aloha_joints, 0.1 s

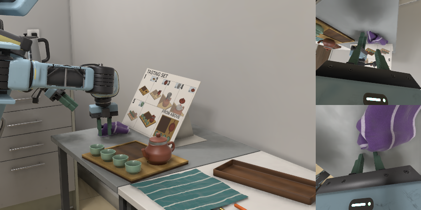R joints 105 4 -100 73 -97 78 -8, 519 21 24, 2 -1 -100, 98 -20 2, 28. L joints 64 50 -59 143 29 -73 47, 423 115 130, 62 -42 -67, 56 83 0, 42. Torso joints 428. Base. Camera -211 -1598 579, 51 83 -24, 85 -52 0
[1.120, 0.877, -1.028, 2.500, 0.502, -1.266, 0.815, 0.38, 1.834, 0.076, -1.742, 1.274, -1.693, 1.354, -0.138, 0.26, 0.428, 0.000, 0.000, 0.000]

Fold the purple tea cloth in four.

[1.120, 0.877, -1.028, 2.500, 0.502, -1.266, 0.815, 0.38, 1.825, 0.059, -1.736, 1.258, -1.699, 1.360, 0.029, 0.26, 0.428, 0.000, 0.000, 0.000]
